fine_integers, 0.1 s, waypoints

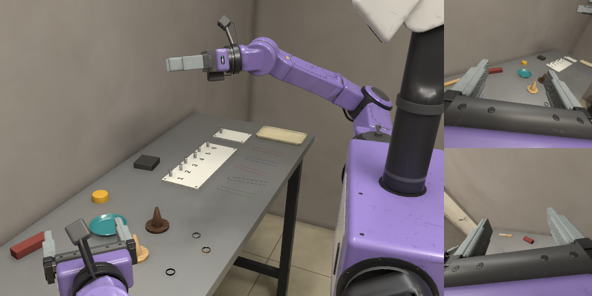R 533 -312 402, 90 43 -7, 40 -87 -27, 94. L 512 147 252, 60 -80 -7, -80 -60 0, 94. Camera 173 667 683, 21 -88 -43, -97 -25 3
53281,-31195,40151,-19923,-1740,-17431,9400,51158,14727,25171,17335,-8648,16174,9400

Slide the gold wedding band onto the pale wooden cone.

53281,-31195,40151,-19923,-1740,-17431,9400,51158,14727,25171,17335,-8648,16174,9400
